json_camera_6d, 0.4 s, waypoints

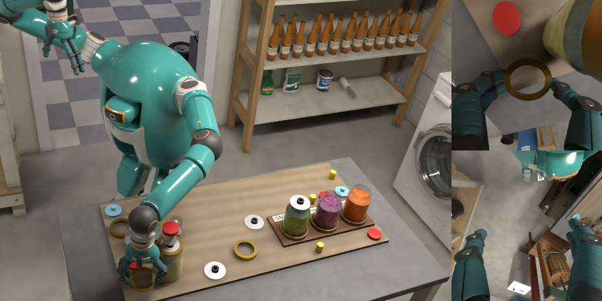R -521 -285 1640, -10 77 62, 83 42 -38, 126, tips 0 -75 146, 12 74 147, -12 74 147. L -232 353 1424, -11 77 62, 99 13 2, 65, tips 0 43 145, 12 -39 146, -12 -38 146. Base. Camera 1259, 10 -77 -63
{"right": {"position": [-0.521, -0.285, 1.640], "rotation": [0.552, -0.478, 0.683, 0.827, 0.415, -0.378], "gripper": 0.126, "thumb": [0.000, -0.075, 0.146], "index": [0.012, 0.074, 0.147], "middle": [-0.012, 0.074, 0.147]}, "left": {"position": [-0.232, 0.353, 1.424], "rotation": [0.067, -0.621, 0.781, 0.991, 0.130, 0.018], "gripper": 0.065, "thumb": [0.000, 0.043, 0.145], "index": [0.012, -0.039, 0.146], "middle": [-0.012, -0.038, 0.146]}, "base": [0.000, 0.000, 0.000]}

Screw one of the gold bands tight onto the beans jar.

{"right": {"position": [-0.521, -0.285, 1.640], "rotation": [0.552, -0.478, 0.683, 0.827, 0.415, -0.378], "gripper": 0.126, "thumb": [0.000, -0.075, 0.146], "index": [0.012, 0.074, 0.147], "middle": [-0.012, 0.074, 0.147]}, "left": {"position": [-0.187, 0.309, 1.360], "rotation": [-0.099, -0.632, 0.769, 0.990, 0.019, 0.143], "gripper": 0.050, "thumb": [0.000, 0.008, 0.136], "index": [0.012, -0.012, 0.140], "middle": [-0.012, -0.010, 0.140]}, "base": [0.000, 0.000, 0.000]}
